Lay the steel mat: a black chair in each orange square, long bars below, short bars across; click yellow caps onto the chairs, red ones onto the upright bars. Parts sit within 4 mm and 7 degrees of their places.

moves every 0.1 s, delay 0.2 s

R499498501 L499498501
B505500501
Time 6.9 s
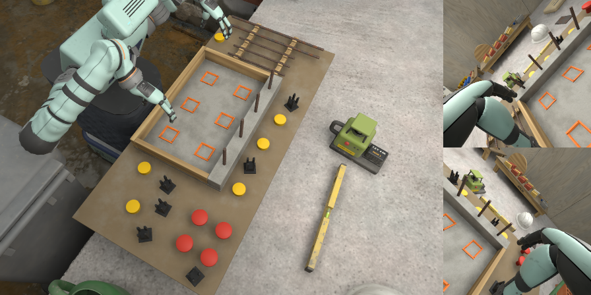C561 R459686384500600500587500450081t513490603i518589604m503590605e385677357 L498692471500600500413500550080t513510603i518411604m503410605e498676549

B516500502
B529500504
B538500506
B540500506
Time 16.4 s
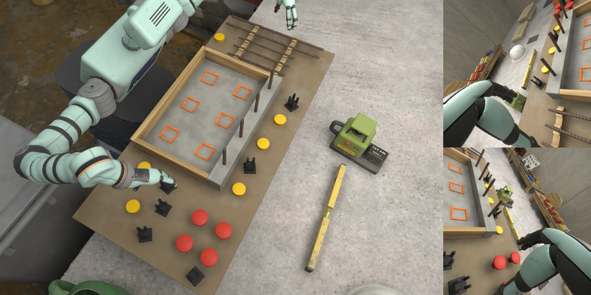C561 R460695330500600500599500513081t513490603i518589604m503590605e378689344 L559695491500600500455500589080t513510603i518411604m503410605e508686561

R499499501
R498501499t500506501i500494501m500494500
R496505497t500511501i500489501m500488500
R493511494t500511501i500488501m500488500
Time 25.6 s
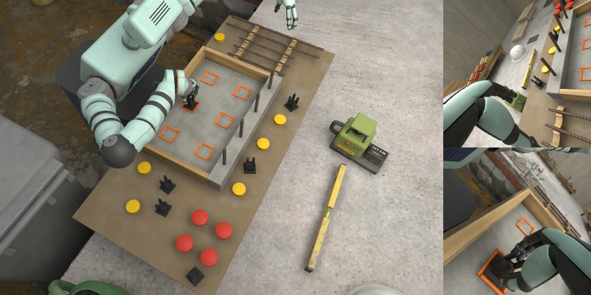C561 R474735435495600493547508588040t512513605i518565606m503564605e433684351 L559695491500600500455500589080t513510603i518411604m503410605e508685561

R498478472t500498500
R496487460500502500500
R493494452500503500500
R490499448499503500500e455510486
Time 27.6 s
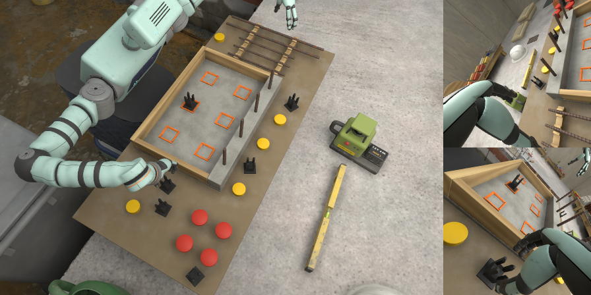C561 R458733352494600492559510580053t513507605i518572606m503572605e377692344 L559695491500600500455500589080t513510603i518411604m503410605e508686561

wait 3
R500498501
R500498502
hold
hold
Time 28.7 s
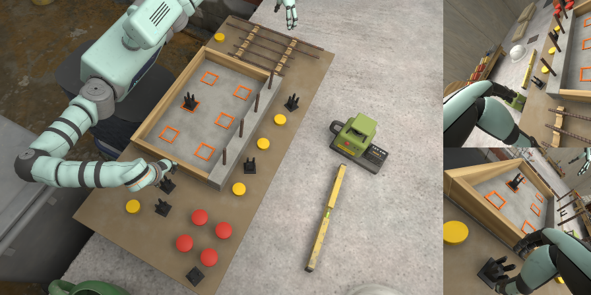C561 R458734352494599492559511580052t513507605i518571606m503571605e377692344 L559695491500600500455500589080t513510603i518411604m503410605e508686561

R499519500t500504500i500496500m500495500
R499521500t500504500i500496500m500495500
R499520500t500504500i500495500m500495500
R499515501t500504500i500494500m500495500
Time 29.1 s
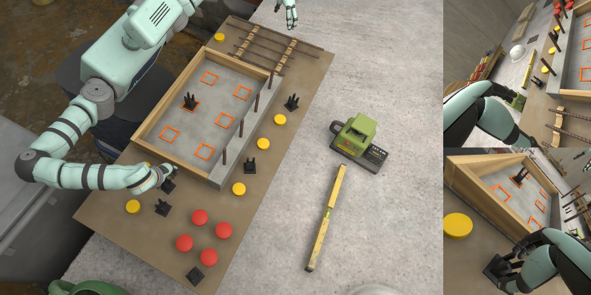C561 R458743352494599491559511580041t513512605i518567606m503564605e377693344 L559695491500600500455500589080t513510603i518411604m503410605e508686561

R499508501t500504500i500494500m500495500
R499503500t500505500i500493500m500495500
Rt500505500i500493500m500495500
Rt500505500i500493500m500495500
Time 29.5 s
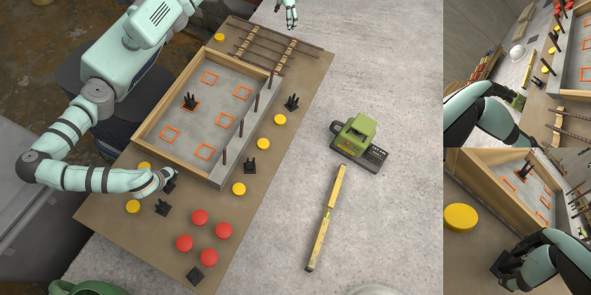C561 R458748352494599491559511580031t513516605i518560606m503559605e377693343 L559695491500600500455500589080t513510603i518411604m503410605e508686561

Rt500505500i500493500m500495500
Rt500502499i500497499m500499499
R499497501t500510498i500494498m500498499
R499494501t501517495i499490496m501496498
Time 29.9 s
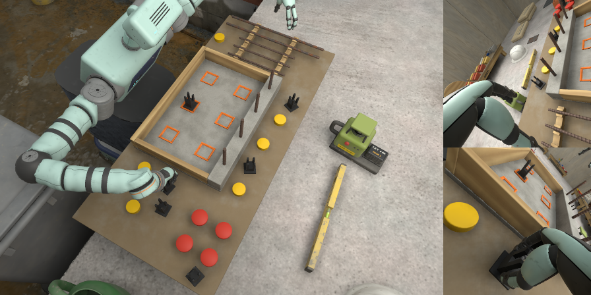C561 R458748352494599491559511580025t513518605i518555606m503555606e377693343 L559695491500600500455500589080t513510603i518411604m503410605e508686561

R500490501t502521494i499487496m501494498
R500483502
R501475504i499486495m500493497
R504469510
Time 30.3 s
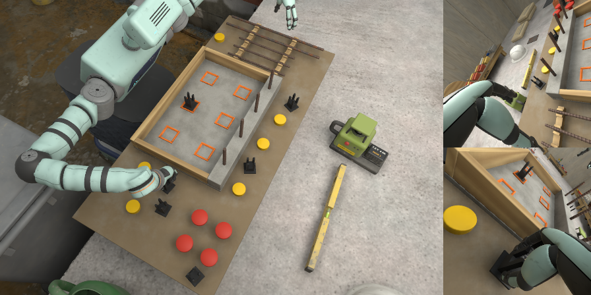C561 R458744352494599491559511580022t513520604i518555606m504555605e377693344 L559695491500600500455500589080t513510603i518411604m503410605e508686561

R508466517
R512468527
R516473536e523495496
R519480542
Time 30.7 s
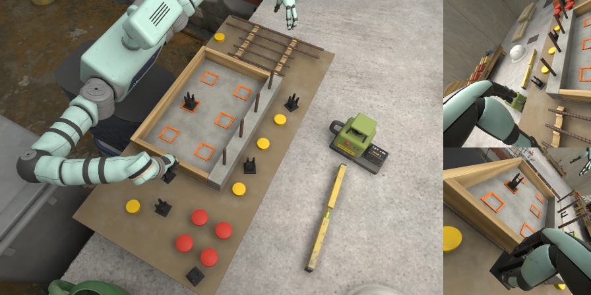C561 R462730359494599491559511580022t513520604i517554605m503555605e381692343 L559695491500600500455500589080t513510603i518411604m503410605e508686561

R521486545
R521491547
R520494548
R519497549
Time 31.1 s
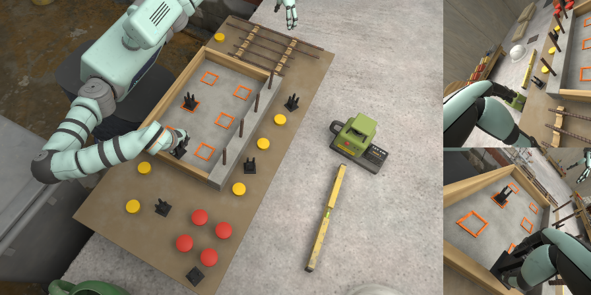C561 R471724379493599491559512580022t513520604i517554605m503555605e394689341 L559695491500600500455500589080t513510603i518411604m503410605e508686561

R518500549e541493504
R517502549501499499500e542493507
R516503550501498499500e544494510
R515504550501497499500
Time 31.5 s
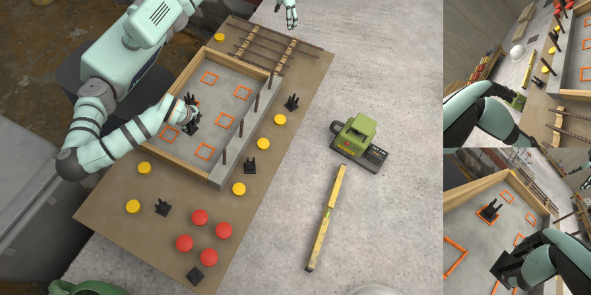C561 R480724400493599490559512580022t513520604i517554605m503555605e411686343 L559695491500600500455500589080t513510603i518411604m503410605e508685561

R514506550501496499500
R511507551501496499500
R510508551501496500500
R509509551501496500500
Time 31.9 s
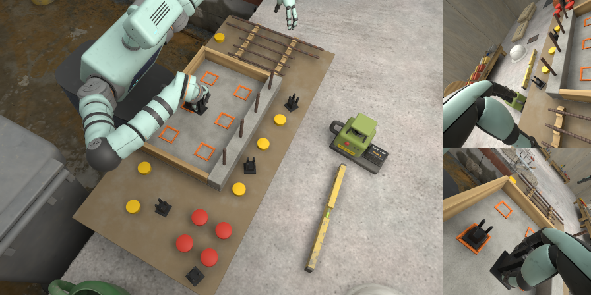C561 R486727423494599490554511583022t513520604i517554605m503555605e431683350 L559695491500600500455500589080t513510603i518411604m503410605e508685561

R507511550501496499500e538497529
R506512550501497499500e536498531
R505512549501497499500
R504513546501497499500
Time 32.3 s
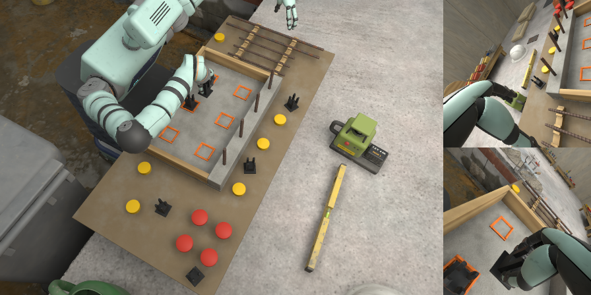C561 R490732445494599490550512586022t513520604i517554605m503555605e448681364 L559695491500600500455500589080t513510603i518411604m503410605e508685561

R503513541
R501511533501499499500
R500509525
R500507516
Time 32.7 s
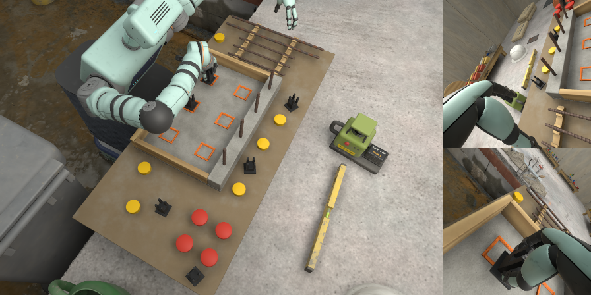C561 R491738464495599490547511587022t513520604i517554605m503555605e460682378 L559695491500600500455500589080t513510603i518411604m503410605e508685561

R500505508
R499502503
R499500501
hold
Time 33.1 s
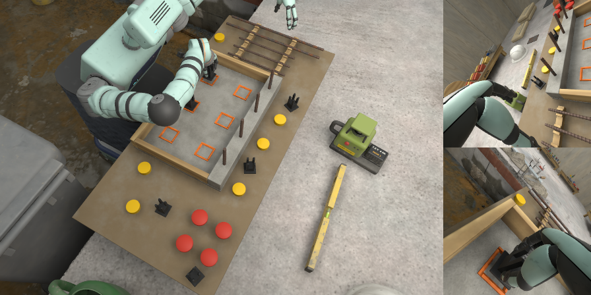C561 R492741468495599490547511588022t513520604i517554605m503555605e462683382 L559695491500600500455500589080t513510603i518411604m503410605e508685561

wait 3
R498498499
R498498498
hold
hold
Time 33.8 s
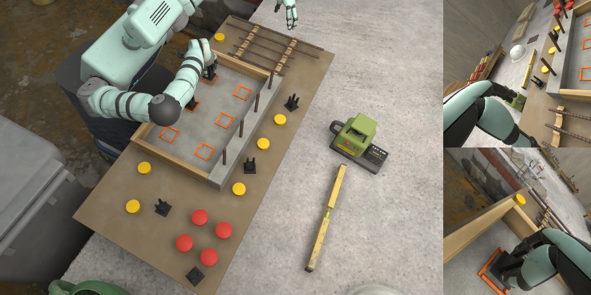C561 R492741468495599491547510588022t513520604i517554605m503555605e462683382 L559695491500600500455500589080t513510603i518411604m503410605e508685561

hold
R499503500501499500500
R498507501502499499500t502520494m500494498
R498507501
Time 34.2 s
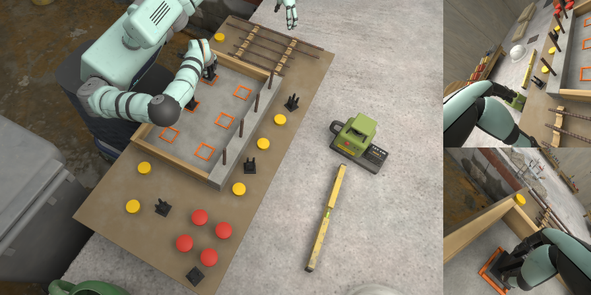C561 R492741468495599491547510588022t513520604i517554605m503555605e463684382 L559695491500600500455500589080t513510603i518411604m503410605e508685561

R499506500
R499504499
R498503499
hold
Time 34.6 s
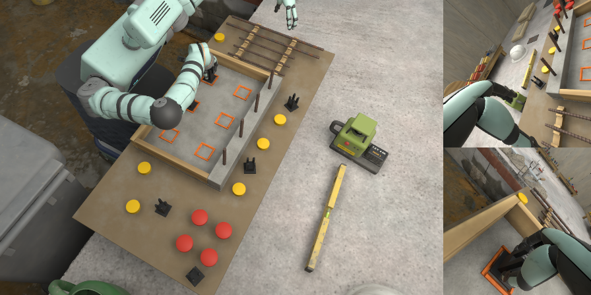C561 R492745468496600492546509588022t513520604i517554605m503555605e463686381 L559695491500600500455500589080t513510603i518411604m503410605e508685561

hold
R499499500t501515496i500490497m500496499 L499500497t500498501i500502501m500503500
Rt500505499i500496499m500499500 L500503493t500492501i500508501m500508500
R499498500t500499500i500501500m500501500 L502507486t500489501i500511501m500512500
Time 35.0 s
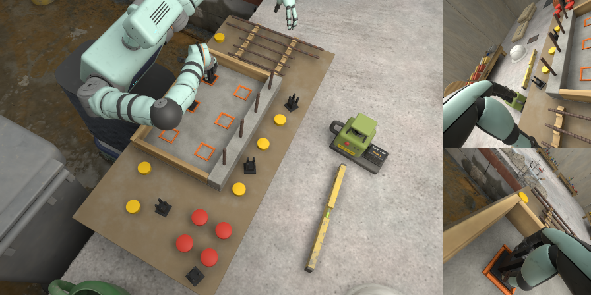C561 R491745468496600492546509588022t513520604i517554605m503555605e463686381 L559695490500600500455500589080t513510603i518411604m503411605e508685561

R499497500t500499500i500501500m500501500 L503511480499499499500t500488500i500512500m500512500
R499494499t500499500i500502500m500502500 L504516474497498498500t500495500i500502500m500501500
R498489500t500498500i500502500m500503500 L505520468496497498500t500483500i500510501m500506500
R498482500t500495500i500507500m500506500 L506524464495497497500t500497500i500502500m500502500
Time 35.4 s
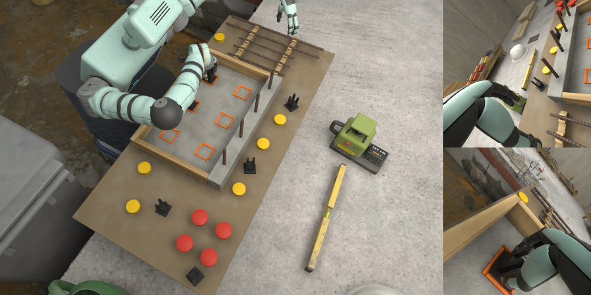C561 R492744468496600492546509588026t513518605i517556606m503556605e463686381 L561701482501600498454502589062t513498604i518424605m503423605e511686558

R499474499t500490500i500512500m500511500 L507527461494497496500t500497500i500503500m500505500
R499468496t500489500i500514500m500513500 L507528460494496496500i500500499m500503500
R498464491t500492500 L507528458494495496500t501480497i500511499m500507499
R496464481500503500500t500496500 L507526457493496496500t500501500i500501500m500502500
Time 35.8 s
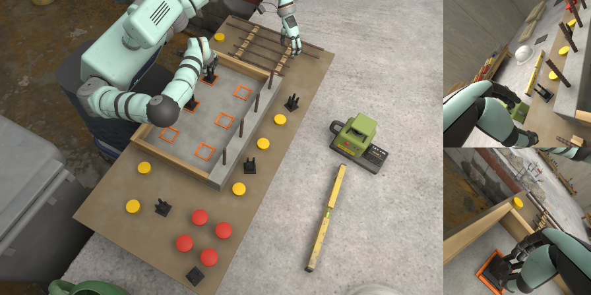C561 R492734468496600492546509588044t512510605i517567606m503566605e461681381 L565714465506599491450511586053t513493605i518427606m504426605e516689552

R495468470500506500500 L507525458494497496500i500499500e515508473
R494474460501509500500m501501500 L507523460495497497500
R494479453501511500500e467493468 L507520463497497497500
R494485449500512500500 L506517471498498498500
